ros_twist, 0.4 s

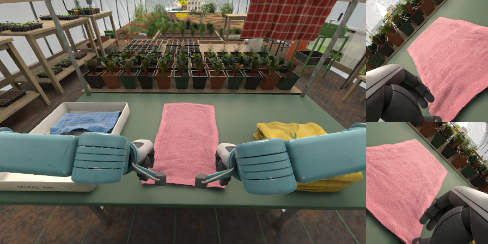R 439 -106 68, -1 0 -100, 100 -6 -1, 25, tips 15 27 124, 21 67 125, 4 67 125. L 452 100 68, 0 0 -100, -100 6 0, 25, tips 15 -27 124, 21 -67 125, 4 -67 125. Base. Head 0 40. Camera 205 0 452, 77 0 -64, 0 -100 0

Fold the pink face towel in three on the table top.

right_twist: {linear: {x: -0.002, y: 0.003, z: -0.069}, angular: {x: 0.00, y: 0.00, z: -0.02}}
right_gripper: {position: 0.026}
right_thumb: {thumb_x: 0.000, thumb_y: 0.000, thumb_z: 0.000}
right_index: {index_x: 0.000, index_y: 0.000, index_z: 0.000}
right_middle: {middle_x: 0.000, middle_y: 0.000, middle_z: 0.000}
left_twist: {linear: {x: 0.004, y: 0.003, z: -0.067}, angular: {x: 0.00, y: 0.00, z: 0.00}}
left_gripper: {position: 0.026}
left_thumb: {thumb_x: 0.000, thumb_y: 0.000, thumb_z: 0.000}
left_index: {index_x: 0.000, index_y: 0.000, index_z: 0.000}
left_middle: {middle_x: 0.000, middle_y: 0.000, middle_z: 0.000}
cmd_vel: {linear: {x: 0.000, y: 0.000}, angular: {z: 0.000}}
head: {pan: 0.00, tilt: 0.00}
